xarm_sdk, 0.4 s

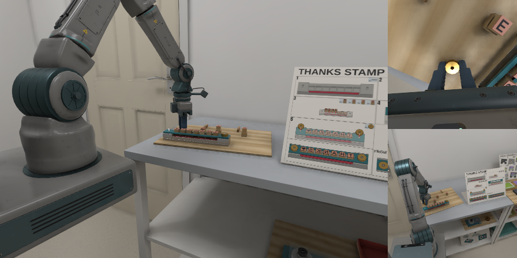R 514 19 20, 0 1 -100, -56 -83 -1, 23. Base. Camera -148 -553 276, 76 59 -27, 61 -79 0
arm.set_servo_cartesian([513.9, 18.7, 20.4, -179.4, 0.1, -34.4])
arm.set_gripper_position(180)
base.move(0.0, 0.0, 0.0)

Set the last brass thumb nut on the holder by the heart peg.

arm.set_servo_cartesian([513.9, 18.4, 27.7, -179.4, 0.1, -34.4])
arm.set_gripper_position(154)
